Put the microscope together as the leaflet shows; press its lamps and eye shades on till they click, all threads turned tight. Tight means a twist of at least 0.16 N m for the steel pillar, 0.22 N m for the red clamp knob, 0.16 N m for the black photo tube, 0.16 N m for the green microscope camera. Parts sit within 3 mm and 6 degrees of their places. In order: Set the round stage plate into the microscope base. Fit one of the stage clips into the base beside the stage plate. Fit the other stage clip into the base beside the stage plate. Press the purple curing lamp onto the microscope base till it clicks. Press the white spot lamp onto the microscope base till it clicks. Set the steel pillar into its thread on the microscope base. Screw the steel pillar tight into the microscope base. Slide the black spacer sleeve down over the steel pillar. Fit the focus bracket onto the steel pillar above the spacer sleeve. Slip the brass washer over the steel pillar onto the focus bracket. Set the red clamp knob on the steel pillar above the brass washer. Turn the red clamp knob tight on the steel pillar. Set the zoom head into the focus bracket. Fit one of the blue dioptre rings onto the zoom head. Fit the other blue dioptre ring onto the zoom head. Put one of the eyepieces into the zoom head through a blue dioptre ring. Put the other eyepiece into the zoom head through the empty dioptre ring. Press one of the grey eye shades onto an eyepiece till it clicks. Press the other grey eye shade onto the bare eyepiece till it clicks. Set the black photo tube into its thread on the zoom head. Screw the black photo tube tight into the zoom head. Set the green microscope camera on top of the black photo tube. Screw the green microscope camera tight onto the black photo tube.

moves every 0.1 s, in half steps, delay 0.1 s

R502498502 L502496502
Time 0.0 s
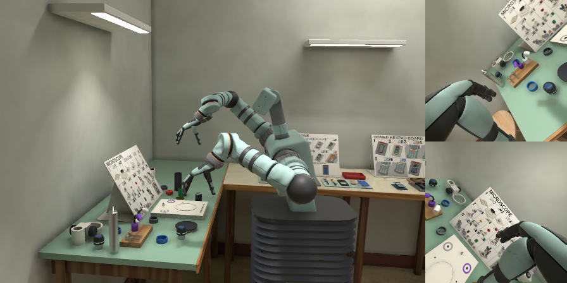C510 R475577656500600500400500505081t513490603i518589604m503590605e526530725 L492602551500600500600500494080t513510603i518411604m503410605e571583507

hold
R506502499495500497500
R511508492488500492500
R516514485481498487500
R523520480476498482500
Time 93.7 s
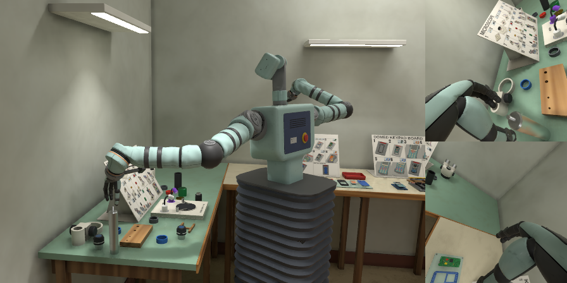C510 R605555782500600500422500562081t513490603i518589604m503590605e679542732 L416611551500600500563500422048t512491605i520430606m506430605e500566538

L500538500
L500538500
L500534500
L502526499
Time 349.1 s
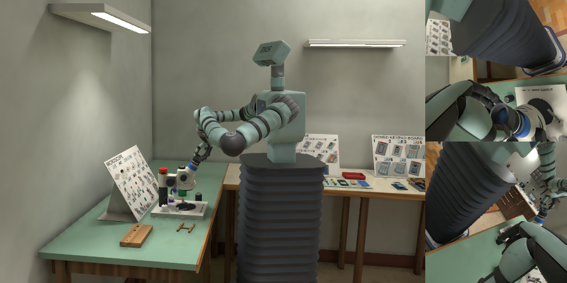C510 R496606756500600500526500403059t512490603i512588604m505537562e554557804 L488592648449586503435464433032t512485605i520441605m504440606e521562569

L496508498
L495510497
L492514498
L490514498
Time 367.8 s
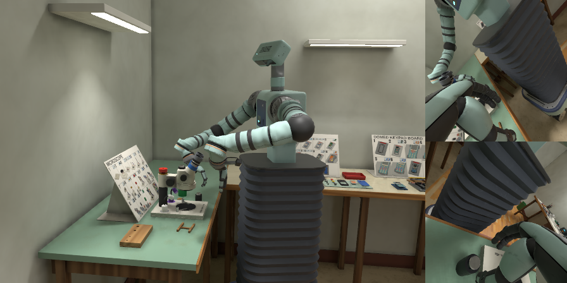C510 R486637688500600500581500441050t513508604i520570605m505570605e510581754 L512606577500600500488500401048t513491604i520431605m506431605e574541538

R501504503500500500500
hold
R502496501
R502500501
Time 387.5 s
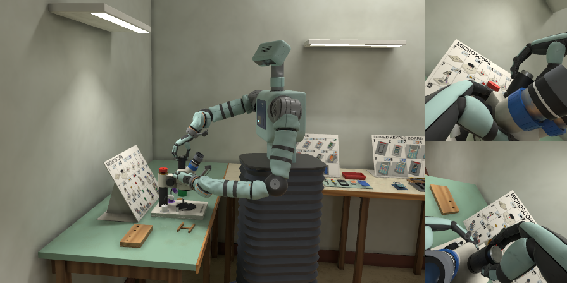C510 R467596657501600499400501496026t511519604i521558605m506557605e492555731 L472614650499513599599513500071t512503605i520417606m506421606e566606589

R503496499502556501500t500499500i500501500
R503496499502514501500t501498500i500502500m501501500
R502496501502496501500t501498500i500502500m501502500
R502498501502492501500t501495500i500506500m500505500
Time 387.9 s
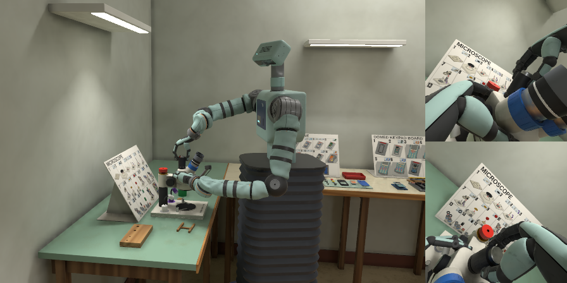C510 R467596657500600500404500528032t510516605i522560605m507560606e491552725 L472614650499513599599513500071t513503605i520417606m506421606e566606589

R502498501500482500500t502494500i499507500m499508500
R502496501500472500500t502496500i499505500m498506500
R503496504500468500500t501499500i499502500m499503500
R503498504500466500500t501501500m499500500
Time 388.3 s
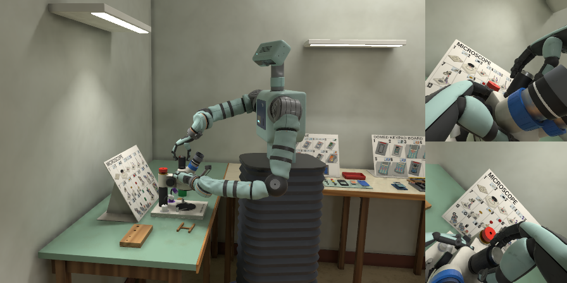C510 R467596656500600501401500513043t512511605i521566605m506567606e492555729 L472614650499513599599513500071t513503605i520417606m506421606e566606589

R501498503500466500500
R502498501500462500500
R502498501500440500500
R502498501498414499500
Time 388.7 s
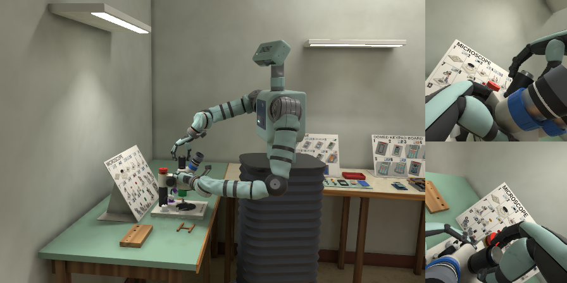C510 R467596656500600501403500475042t513512605i520566605m505566606e492557737 L472614650499513599599513500071t513503605i520417606m506421606e566606589

R501496503498400499500
R501496503498398499500
R502496501498400499500
R502498501499400497500
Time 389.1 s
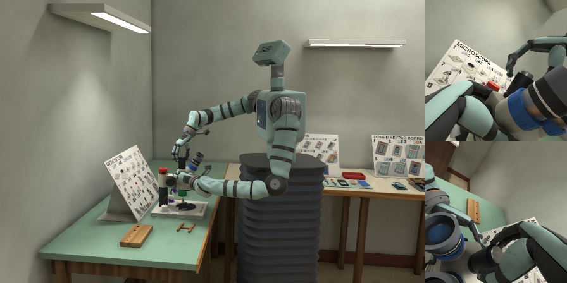C510 R467596656500600501440501420042t513512605i520566605m505566606e494555748 L472614650499513599599513500071t512503605i520417606m506421606e566606589

R500496500499400497500
R501496498498400499500e495506469 Lt497470500
R504496497498400499500
R503496499499400497500
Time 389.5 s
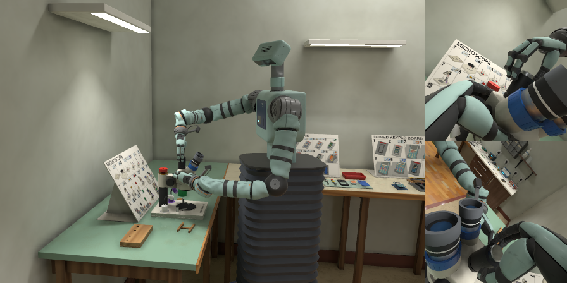C510 R467596656499600501512501401042t513512605i520566605m505566606e493555743 L472614650499513599599513500071t513503605i520418606m506421606e566606589

R503496499501398498500
R505496498501398498500t500503500i500497500m500497500
R505496498501400498500t500505500i500495500m500495500
R504496500502406501500t500505500i500495500m500494500
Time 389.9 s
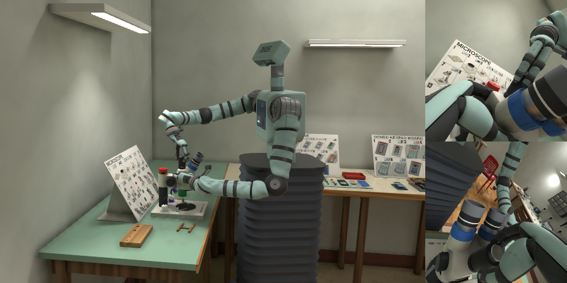C510 R467596656500600500578500437039t513513605i520565605m505565606e491551723 L472614650499513599599513500071t513503605i520418606m506421606e566606589

R504496502502442501500t500505500i500495500m500494500
R504496502502480501500t500504500i500495500m500494500
Rt500504500i500497500m500494500
Rt500501500i499499500m500499500
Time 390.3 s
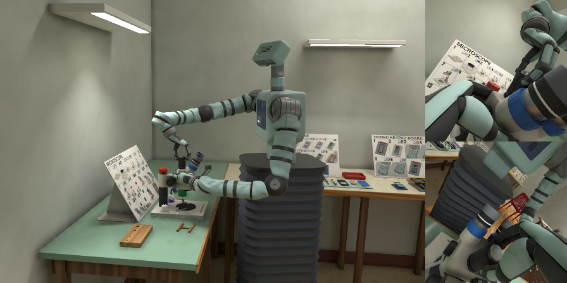C510 R467596656500600500595499468029t513517605i521560606m505558606e492549714 L472614650499513599599513500071t513503605i520418606m506421606e566606589

R503496504t501515496i499492498m500493497
Rt503529490i498486496m499487494
R503498504502524501500i498485496
R503496504502566501500t503530489i498483495m500485494
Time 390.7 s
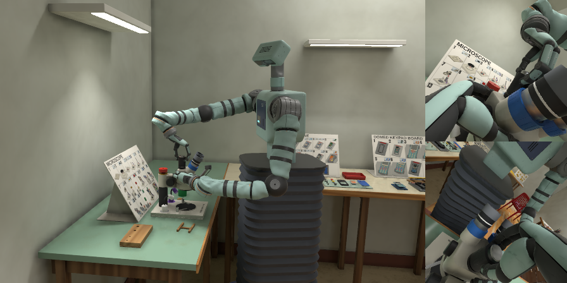C510 R467596656500600501592500461026t512520604i520559605m504557605e492549716 L472614650499513599599513500071t513503605i520418606m506421606e566606589

R502496505499592502500t504531488i498483495m500485494
R502496505497602501500t505535485i498481494m500483493
R503496504497604501500t506538482i497480493m499481491
R503498504499602502500t507538482
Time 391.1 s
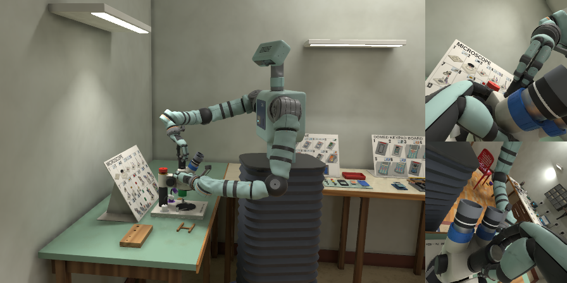C510 R467596656499600501541501409025t511520604i521558605m505556605e492555738 L472614650499513599599513500071t512503605i520418606m506421606e566606589

R503498504498602499500
R504496502498602499500
R504496502499602502500e502490528
R504498500499604502500
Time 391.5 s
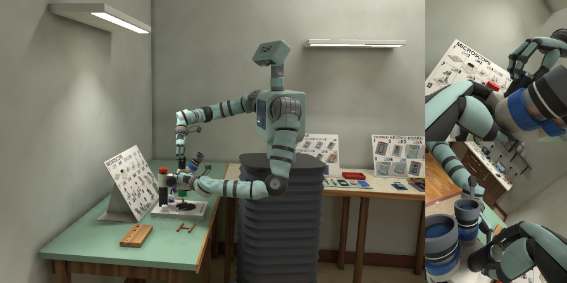C510 R467596657500600502466501406024t511520604i521558605m504556605e493553749 L472614650499513599599513500071t512503605i520418606m506421606e566606589

R504498500497604501500
R504496500499602502500
R503496499499602502500 Lt498471501i500513502m499520499
R503498499499604502500
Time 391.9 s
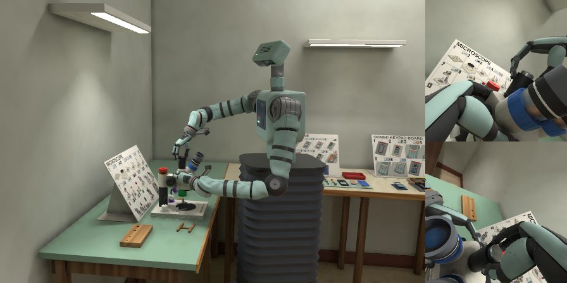C510 R467596657500600500409500458024t511520604i521558605m504556605e492553742 L472614650499513599599513500071t513503605i520417606m506421606e566606589

R503496499502604501500t504521494i498489498m501491497
R503496499502604501500t500501500i500500501m500500501
R501496498501578503500t500499500i500501500m500501500
Rt500499500i500502500m499502500
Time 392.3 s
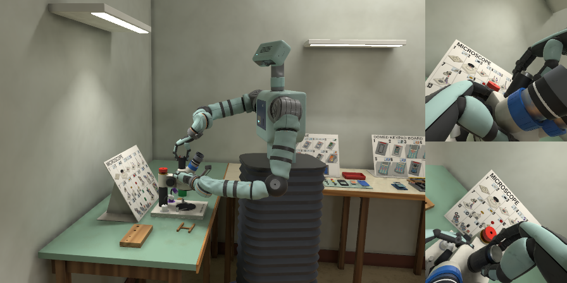C510 R467596657500600500404500527028t509518605i521559606m504557606e490550726 L472614650499513599599513500072t513503605i520417606m505421607e566606589

R502496501502504501500t501499499i500502499m500502499
R502496501502496501500t502499500i500503500m500502500
R502498501500472500500t503493500i500508500m501508500
R502498501500434500500t503493500i499506500
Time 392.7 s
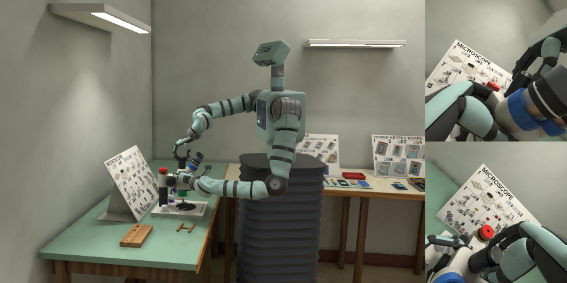C510 R467596657500600501402500520035t511515604i521563606m504561605e491551727 L472614650498513599599513500072t513503605i520417606m505421607e566606589

R501496503500408500500t502496500i499503500m501505500
R501496503498400499500t501500500m501502500
R501498503498398499500
R502498501498398499500
